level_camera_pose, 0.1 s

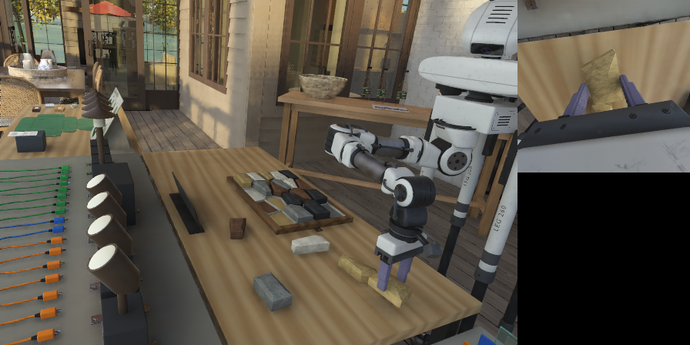R 347 497 692, 0 100 0, -86 0 -52, 57. Base. Camera 564, 3 35 94, 100 -8 0
R587624423500600500414500448057 B500500500

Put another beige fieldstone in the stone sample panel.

R585616426500600500408500460045
